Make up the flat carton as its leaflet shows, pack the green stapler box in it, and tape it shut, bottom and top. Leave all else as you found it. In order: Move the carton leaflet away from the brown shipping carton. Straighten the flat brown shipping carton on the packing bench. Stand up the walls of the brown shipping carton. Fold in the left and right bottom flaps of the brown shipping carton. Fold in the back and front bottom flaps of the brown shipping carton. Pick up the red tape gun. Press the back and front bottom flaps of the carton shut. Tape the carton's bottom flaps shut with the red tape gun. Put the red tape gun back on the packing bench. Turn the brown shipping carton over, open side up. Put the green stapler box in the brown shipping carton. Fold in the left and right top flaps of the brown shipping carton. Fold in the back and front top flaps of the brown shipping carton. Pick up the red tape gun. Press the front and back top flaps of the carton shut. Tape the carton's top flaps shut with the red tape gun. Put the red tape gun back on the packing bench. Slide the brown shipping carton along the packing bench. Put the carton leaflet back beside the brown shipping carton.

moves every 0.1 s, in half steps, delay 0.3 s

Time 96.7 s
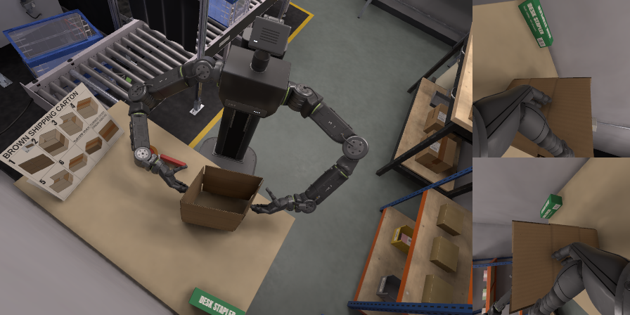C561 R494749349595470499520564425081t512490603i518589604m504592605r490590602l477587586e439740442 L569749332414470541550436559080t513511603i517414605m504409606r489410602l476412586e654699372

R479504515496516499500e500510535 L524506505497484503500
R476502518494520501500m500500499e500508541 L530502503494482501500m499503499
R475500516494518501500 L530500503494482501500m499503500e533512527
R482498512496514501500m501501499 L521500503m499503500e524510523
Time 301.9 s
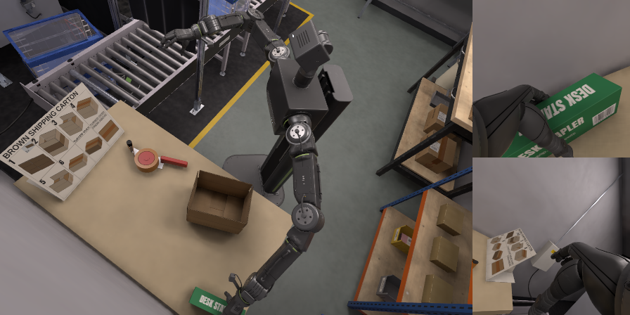C561 R468710486448582477425443466081t513489603i518587605m504590605r489590602l477586586e561706555 L536785236471595512540500592079t513506604i518412605m503415605r490416602l477411585e599707302

Lt500495500m500505500r500506500
Lt500494500m500505500r500500501
Lt500494500m500505500r500499500
Lt500494500m500501500
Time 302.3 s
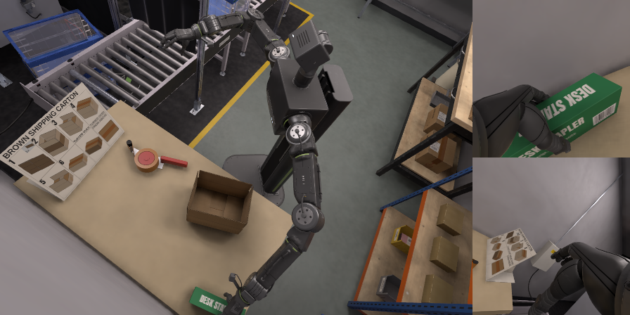C561 R468710486448582477425443466081t513489603i518587605m504590605r489590602l477586586e561706555 L536785236472595512540500592069t513499604i518413605m503421605r490422602l477412586e599707302

Lt500494500
Lt500495500
Lt500496500
Lt500492500i500504501m500503500r500502500
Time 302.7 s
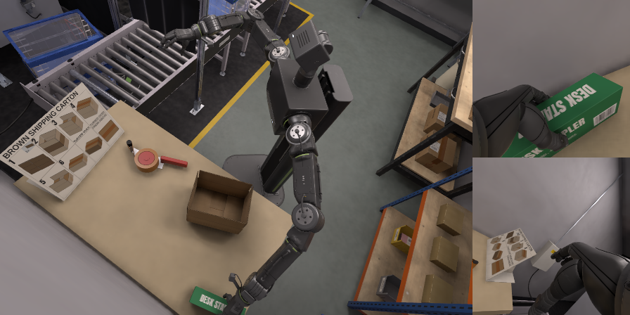C561 R468710486448582477425443466081t513489603i518587605m504590605r489590602l477586586e561706555 L536785237472595513540500592060t513491604i518414605m503422605r490421602l477412586e599707302

Lt502474495i499514503m500508500r500504501l500501501
Lt504459486i499523503m500514499r500507501l500502501
Lt505455482i499524502m500515498
Lt505454481i499523501m500515497r500506500
Lm500514498
Li500521501
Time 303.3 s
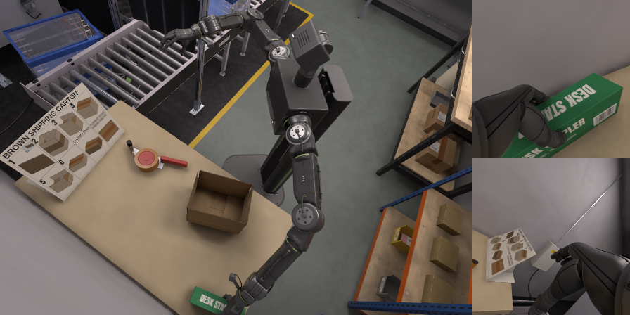C561 R468710486448582477425443466081t513489603i518587605m504590605r489590602l477586586e561706555 L536785237472595513540500592055t513489605i517419607m503425605r489424602l477414587e599707302

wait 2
L502492502
L502482502
L500466502
L496450504500500500500
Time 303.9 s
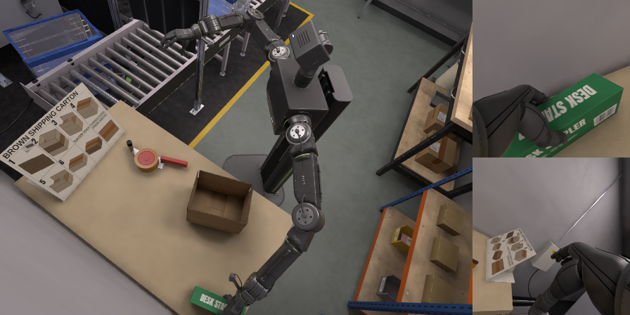C561 R468710486448582477425443466081t513489603i518587605m504590605r489590602l477586586e561706555 L536785237472595513540500592054t513490605i518420607m503426605r489425602l477414587e600707302

R504502504500498500500 L480440516504504500500i499519501r500503500
R504504502 L459438532508510499500
R504508500502496498500 L429442554514516499500
R504510500502494496500 L405448569520520498500
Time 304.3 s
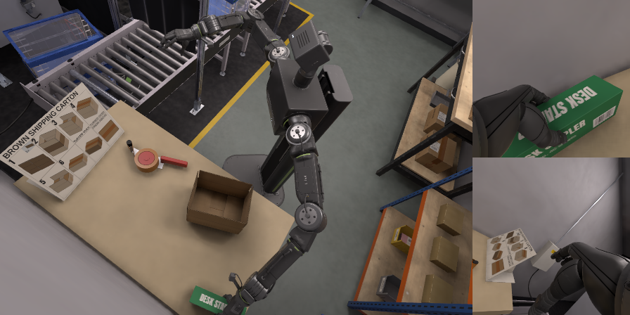C561 R468710486448582477425443466081t513489603i518587605m504590605r489590602l477586586e561706555 L535780237472595514541499591054t513490605i518420607m503426605r489426602l477414587e602705302

R506512501504494496500 L390454584524524498500
R506512499504492496500 L383458594524526496500
R508512499504492496500 L384458604524526496500
R506512499504490496500 L387458608522526498500
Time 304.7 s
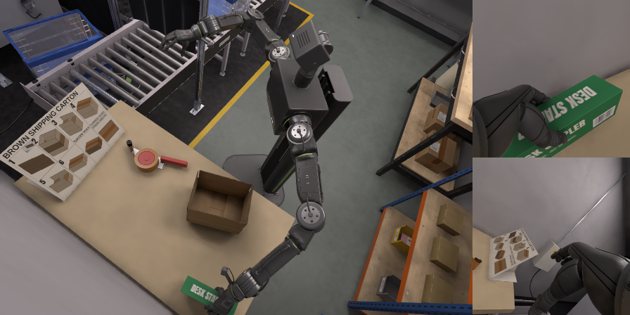C561 R468712486450583477425444464081t513489603i518587605m504590605r489590602l477586586e561706555 L521772247475594525549490586054t512490605i517420607m503426605r489426602l477414587e598705302

R506510501505490494500 L393458615520526498500
R506510499507490495500 L398456619518526498500e435502512
R506510499507490495500 L404456624516526498500e436500514
R506510499507488495500 L410456626514526497500e434494514
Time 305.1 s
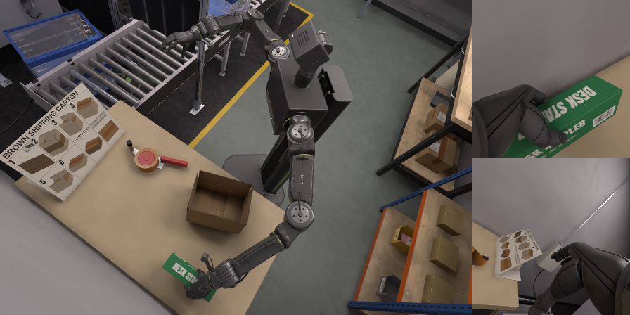C561 R469714485452585477426447458081t513489603i518587605m504590605r489590602l477586586e561706555 L503766263482590540561478577054t512490605i517420607m503426605r489426602l477414587e588707303

R506510501507488495500 L415456631512526497500
R506510501507486495500 L423454637508526499500
R506510501507486495500 L430454642506526501500
R506510501509484493500 L440456645504526500500
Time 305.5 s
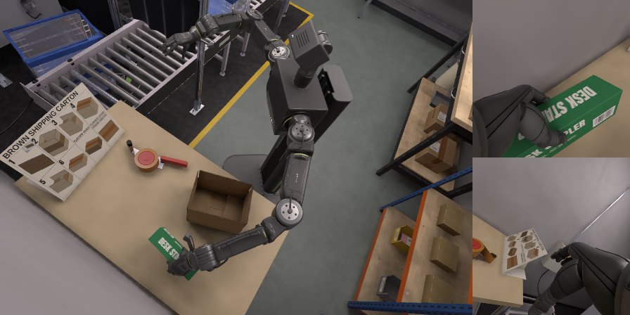C561 R470716484457587477427451452081t513489603i518587605m504590605r489590602l477586586e560707555 L488760283490586549570471565054t512490605i517420607m503426605r489426602l477414587e578707305

R504510500509484493500 L448456648502526500500
R504510500509482493500 L456456651498524500500
R504512502509482493500 L463456655496524502500e462484517
R504512500511480493500 L473458658494524503500
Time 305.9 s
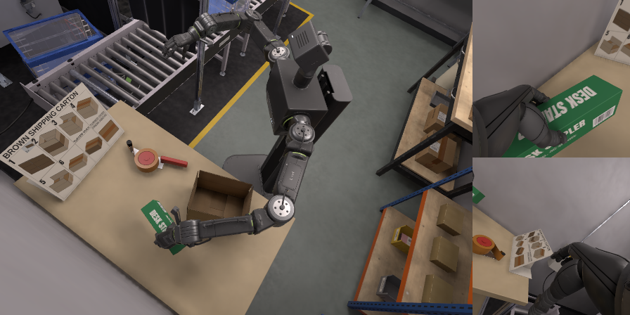C561 R470718484462590478430456444081t513489603i518587605m504590605r489590602l477586586e559707554 L477754306498585552579469554054t512490605i517420607m503426605r489426602l477414587e572706308

R504512502511478493500 L483458657493522505500
R504514502511476491500 L491460660491522505500
R504516502511474491500 L501460659489522505500
R502518502513472491500 L507462659487522507500t504453481i499518501m502513499r501503500
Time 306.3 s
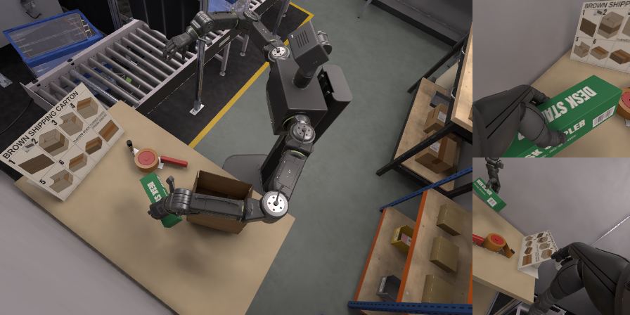C561 R471720484468592479435462434081t513489603i518587605m504590605r489590602l477586586e556708553 L471748331504587549585472544054t512490605i517420607m503426605r489426602l477414587e566704310

R502518504513470491500 L517464660487520507500e455484526
R502520504513468491500 L523464661487520509500e451484532
R502524504513466489500 L529466659487520511500t506453481r500505500e448482535
R502530504515462489500 L535468658487518511500e446480541
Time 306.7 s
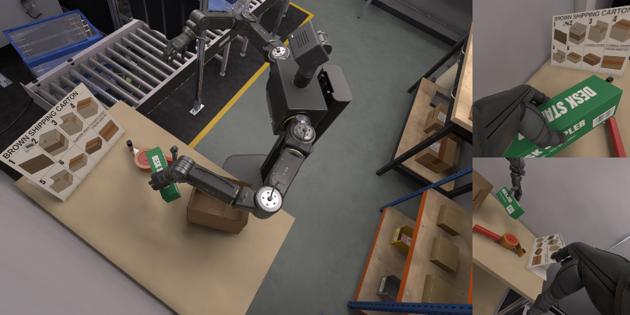C561 R471723485476595481444470423081t513489603i518587605m504590605r489590602l477586586e553709551 L472743356506591542591477536054t511490605i517420607m503425606r489425602l477414587e560702313

R500536504517458490500 L537468658489518513500e444480545
R500540504517454490500 L540468656491518513500e439476555
R500546504519450488500e451500465 L540464656493518515500e436460562
R502554502519446488500e449490463 L540462652495518516500e439444571
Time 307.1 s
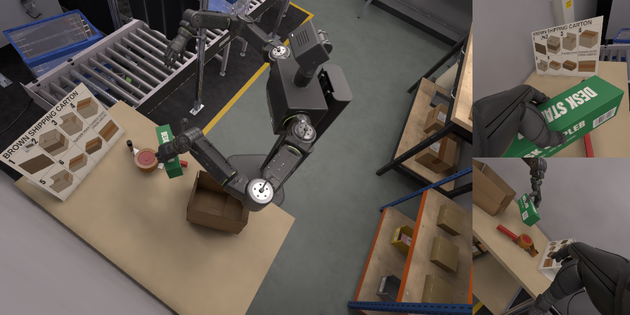C561 R471728486485598485460480411081t513489603i518587605m504590605r489590602l477586586e547711548 L476738381505594534595485528054t511490605i517420607m504425606r489425602l477414587e551699319

R502560504521442488500e448484459 L537460644497518516500e445438573
R502562502519442490500e448472459 L532458632501518514500e451446574
R502552502517450492500e455462464 L522464605503514510500
R504540502513462493500e468460473 L515470576503510508500
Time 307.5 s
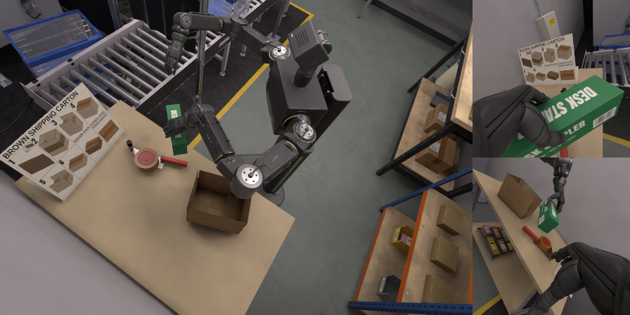C561 R471737486495600492486491401081t513489603i518587605m504590605r489590602l477586586e540710542 L481733406500596529598495519054t511490605i517420607m504425606r489425602l477414587e542691330

R504522502508478497500e478468482 L510480543504506504500
R504510500 Lt507453481i499517501m500513498
hold
hold
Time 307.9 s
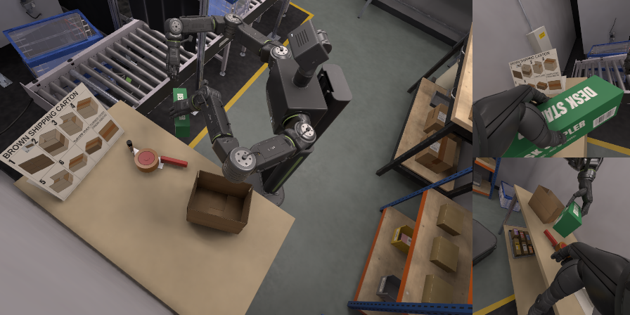C561 R471744487500600499510499401081t513489603i518587605m504590605r489590602l477586586e534705538 L483728420497595530599499513054t511490605i517420607m504425606r489425602l477414587e536686338

Lr500503500
hold
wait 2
R504496496 L502496496
hold
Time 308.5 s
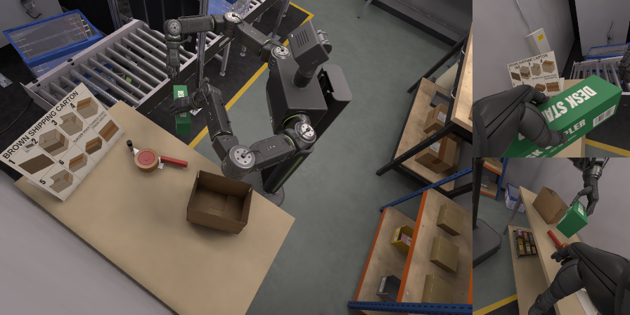C561 R471745487500600500511500401081t513489603i518587605m504590605r489590602l477586586e534704537 L484728421497595531599499512054t513490605i517420607m503426606r489426602l477414587e536686339

hold
L504496496
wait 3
B500500501
Li500516501 B501498507
B502495516
B503492525
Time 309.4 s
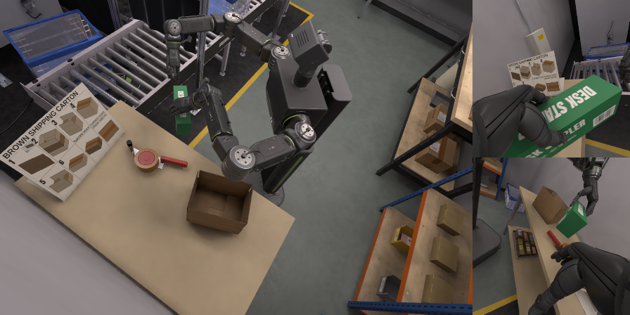C561 R471745487500600500511500401081t513489603i518587605m504590605r489590602l477586586e534704537 L484728421497595531599499512054t513490605i517420607m503426606r489426602l477414587e536686338

B504489532
B506487540
B507485548
B508482555
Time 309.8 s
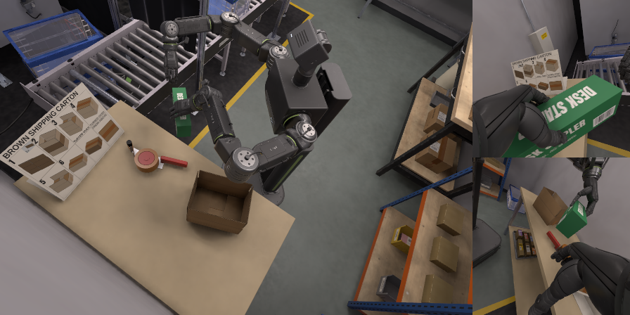C561 R467745482500600500517500401081t513489603i518587605m504590605r489590602l477586586e526704535 L483728416495595531598499517054t513490605i518420607m503426606r489426602l477414587e541686336

B509480561
R504498501 B510479566
B510478571
B511476575
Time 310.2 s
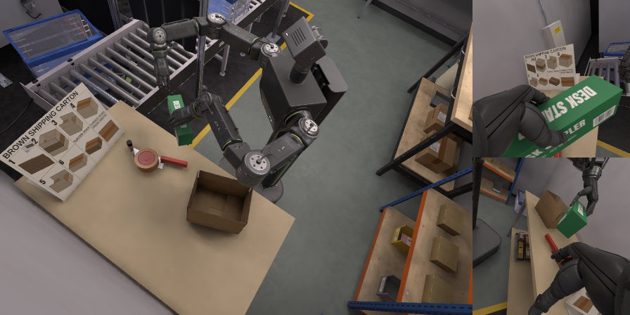C561 R457745466500600500531500405081t513489603i518587605m504590605r489590602l477586586e506704527 L483728404491595530595499532054t513490605i518420607m503426606r489426602l477414587e553686333

B512475579
B512474582
B512474583
B513474584
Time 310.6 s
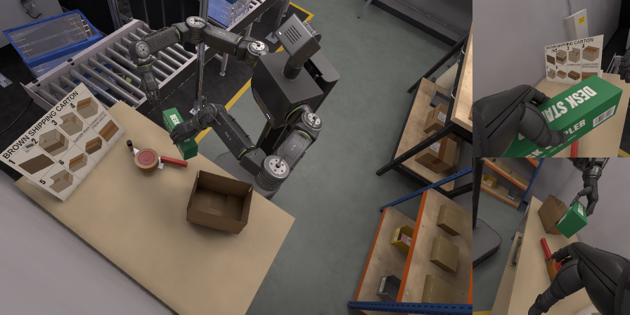C561 R448745441500600500551500414081t513489603i518587605m504590605r489590602l477586586e482704510 L487728386484595527586499551054t513490605i518420607m503426606r489426602l477414587e571686332

B513474584
B512474583
B512474581
Lt504453480i499515501r501503500 B512475578
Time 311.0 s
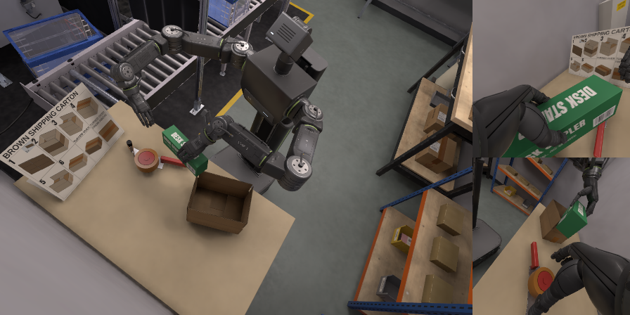C561 R444745411501600500571499429081t513489603i518587605m504590605r489590602l477586586e460704486 L495728367478595522570499571054t513490605i518420607m503426606r489426602l477414587e590686335

B511476575
B510478571
B509479566
Lt506453481r500505500 B509481560
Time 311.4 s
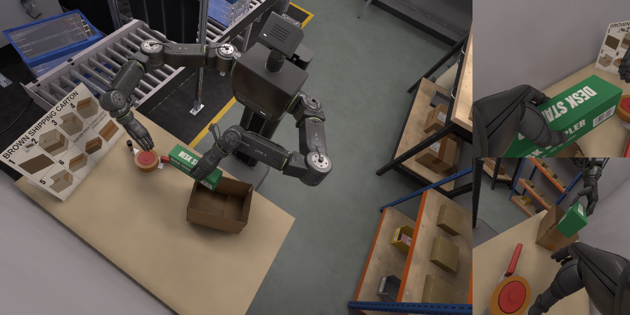C561 R447745382501600500585499448081t513489603i518587605m504590605r489590602l477586586e445704459 L508728351474595517552499586054t512490605i517420607m503426606r489425602l477414587e607686343

B508483554
B507485547
B505487539
B504490531
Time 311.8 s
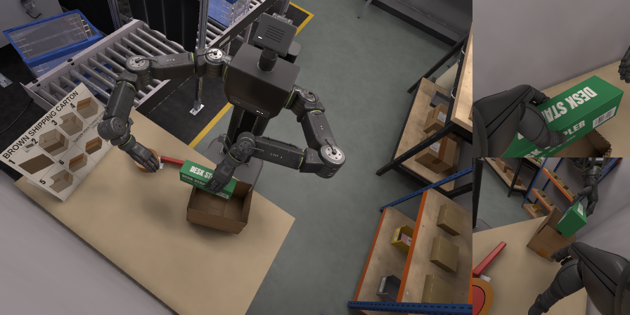C561 R455745359501600500594500465081t513489603i518587605m504590605r489590602l477586586e439704436 L520728341471595511534499594054t511490605i517420607m503426606r489425602l477414587e619686351

B503493523
B502495515
hold
hold
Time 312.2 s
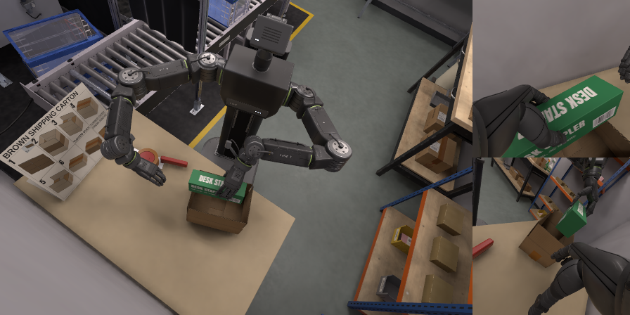C561 R461745347501600500597500476081t513489603i518587605m504590605r489590602l477586586e437704423 L528728336470595508524499597054t511490605i517420607m503426606r489425602l477414587e624686356

hold
hold
hold
L508502500501502504500
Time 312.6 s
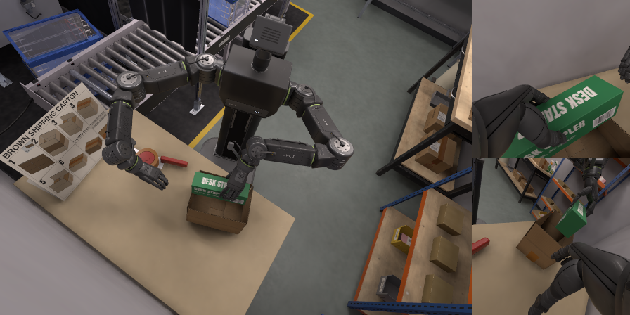C561 R463745345501600500597500477081t513489603i518587605m504590605r489590602l477586586e437704422 L529728335470595507522499598054t511490605i517420607m503426606r489425602l477414587e625686357

L515510500501506506500
L520526499502508508500
L522544497502508508500
L517568496505506505500t507453481r500504500
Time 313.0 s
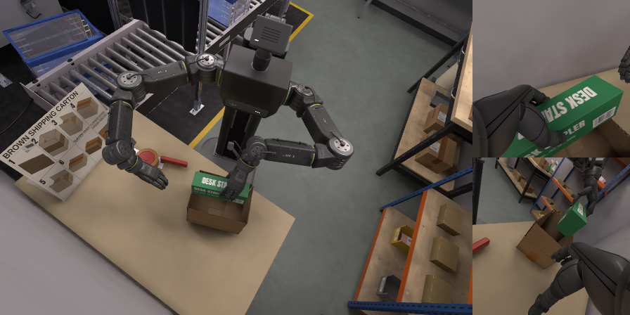C561 R463745346501600500597499477081t513489603i518587605m504590605r489590602l477586586e437704422 L530728335469595508523499597054t511490605i517420607m503426606r489425602l477414587e626687357

L509584494507502502500
L502598493508500500500e497552495
L500606492508500500500e490552494
Re503502495 L500612492508500500500e486556495
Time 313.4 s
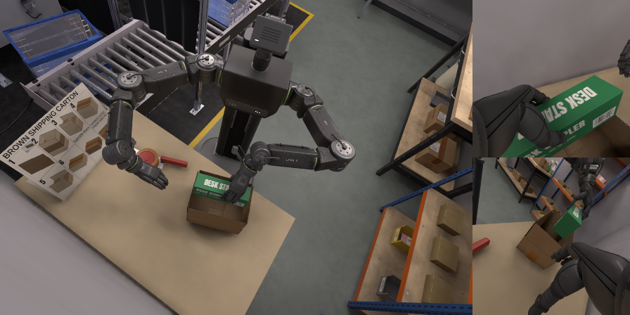C561 R463745346500600500597500477081t513489603i518587605m504590605r489590602l477586586e437704422 L532736335466594511527498596054t512490605i517420607m503426606r489425602l477414587e630694357

L502616491508500500500t506453480r501502500e487560497
L502616493508500498500e483560498
L502612493508500498500e479558499
L501598496t505453480r500504500e482550501
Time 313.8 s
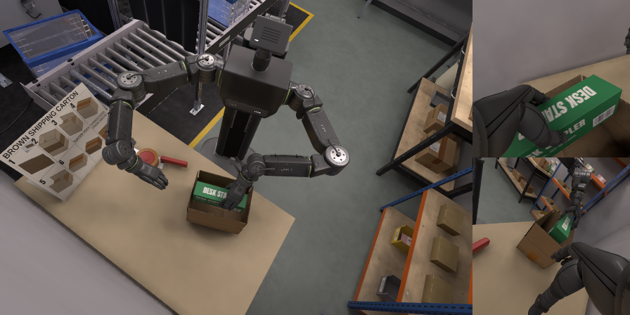C561 R463745345501600500597500477081t513489603i518587605m504590605r489590602l477586586e437704422 L532754333467593516527493596054t513490605i517420607m503426606r489426602l477414587e628703356

L501582498504500499500
L502564500
L502548501
L502532501
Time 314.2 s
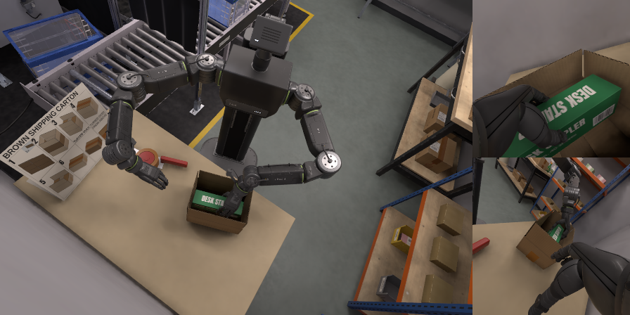C561 R463745345500600500597500477081t513489603i518587605m504590605r489590602l477586586e437704422 L532772332468593520527489596054t513489605i517419607m503425606r489425602l477414587e625711356

L502522501t503462488i500512501m501510499r500502500
L502512501t501487499i500504501m500503500r500501500
Lt500501500i500499500m500499500r500499500
Lt500501500i500499500m500499500
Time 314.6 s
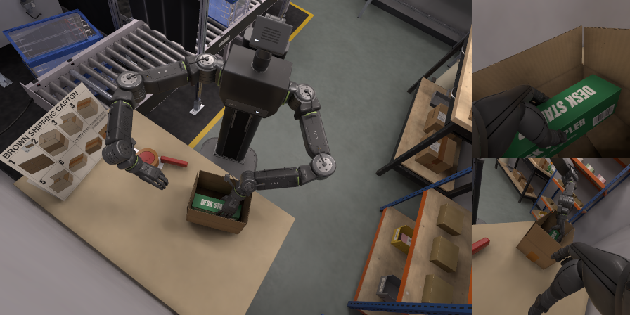C561 R463745346500600500597500477081t513489603i518587605m504590605r489590602l477586586e437704422 L532780331468593520527488596054t513489605i517419607m503425605r489425602l477414587e624715357

Lt500501500i500498500m500498500r500498500
Lt500501500m500498500r500497500
Lt501504499i500498499m500495500r500494500
Lt500511499i500495499m500490500r500491500l500499500
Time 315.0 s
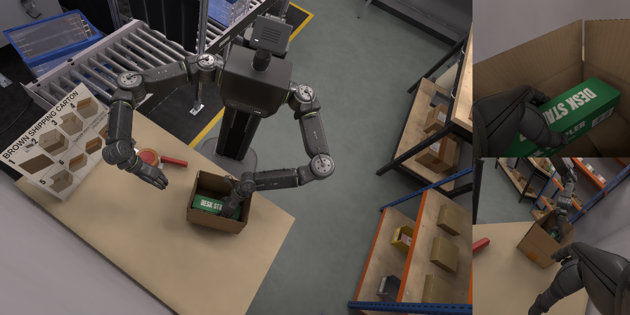C561 R463745346500600500597500477081t513489603i518587605m504590605r489590602l477586586e437704422 L532781331468593520527488596059t513493605i517419607m503423606r489424602l477414587e624716357

Lt500516499i500493498m500489500r500489500l500498499
Lt499511500m501493500r500493500
Li500495499m501499500r501498500
Lt500499500i500497499m500502499r501502500
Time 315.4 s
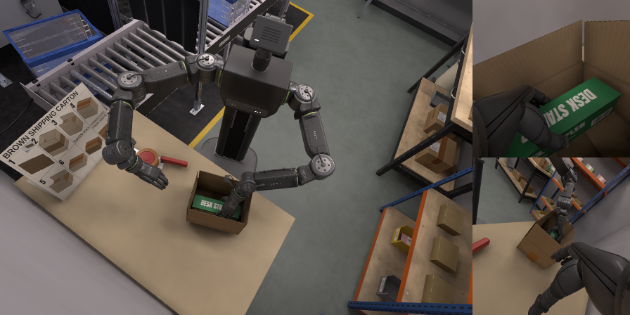C561 R463745346501600500597500477081t513489603i518587605m504590605r489590602l477586586e437704422 L532781331468593520527488596070t513500604i517418606m503416606r489416602l476413586e624716357

Lm500503499r500503500
Lr500502500
Lm500501500
hold
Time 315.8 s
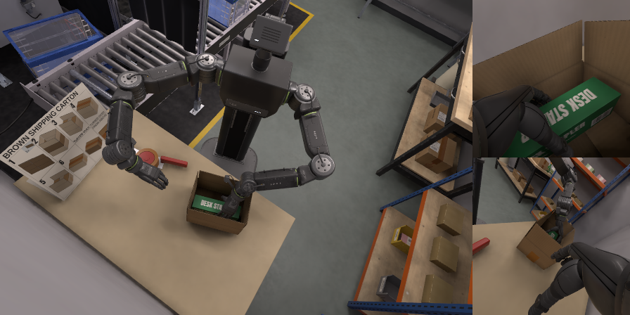C561 R463745346501600500597500477081t513489603i518587605m504590605r489590602l477586586e437704422 L532781331468593520527488596080t513507604i517411604m503413605r490413602l477412586e624716357

hold
L501490504
L501478504
L503456503498500500500
L503438503496500501500i500501500
L503416505494500501500i500502501l500501501e509454496
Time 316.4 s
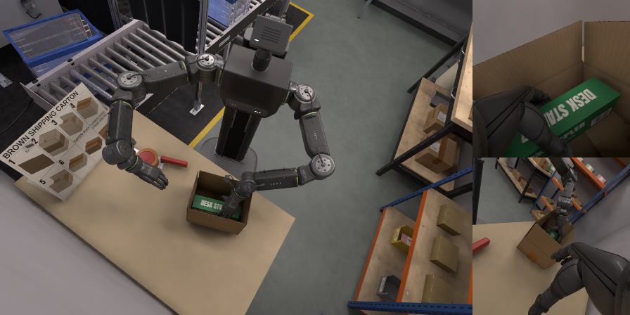C561 R463745346501600500597500477081t513489603i518587605m504590605r489590602l477586586e437704422 L532780332468593520527488596080t513507604i517411604m503415605r490414602l477412586e624715357

L502398510492500502500i500503501l500502501
L503378514490500502500i500503501l500503501
R504498501 L506368515488500503500t500502500i501500500m500498500r500498500l499500500
R515498500496502501500e500492498 L509368512490506502500t500504499i500497499m500496500r500496500l500498499e522432505
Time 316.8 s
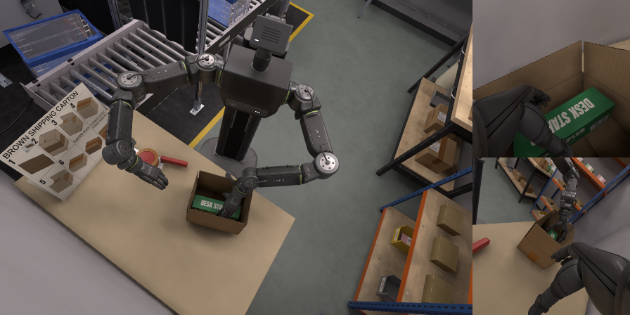C561 R463745346501600500597500477081t513489603i518587605m504590605r489590602l477586586e437704422 L532768332467593517527491596080t513507604i517413605m503415605r490414602l477413586e627709356

R532498498494502501500e498486500 L517378508492514502500l500497499e531438509
R562498492488504503500e499486504 L528406497495528503500e543448516
R592498487484506504500e501490498 L542434487499544504500e559472522
R609496483483506504500 L557460479498558507500e569490528
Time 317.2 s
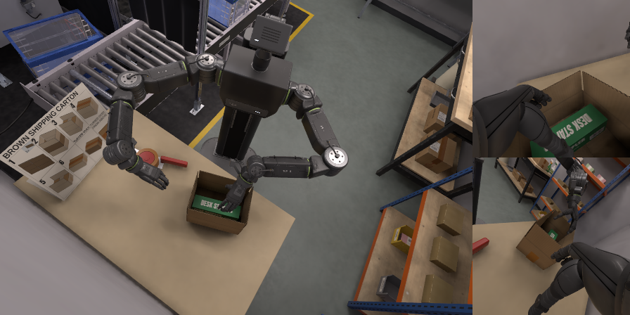C561 R464745345500600499597500477081t513489603i518587605m504590605r489590602l477586586e436703422 L533748333466593513529497596080t513510603i517411604m503411605r490410602l477412586e630699357

R613492482484504504500 L568476474493568512500
R598490481492500502500 L577488478484572519500
R580490482500496500500 L585496485475570523500
R562492482506494499500 L591508493465566525500
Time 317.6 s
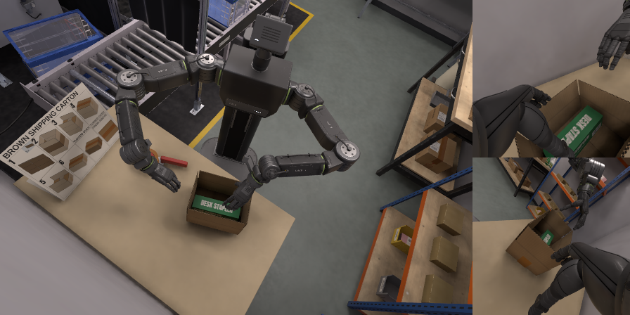C561 R479744342497600491597500474081t513489603i518587605m504590605r489590602l477586586e437702421 L540740331469593521554500584080t513511603i517411604m503411605r490410602l477412586e641696361

R551494483510492498500 L598518502457562525500
R549500483512494497500 L606532512452560523500
R554506484514494497500 L612544519447558520500
R560516485e535502452 L613558523448554515500e549540554
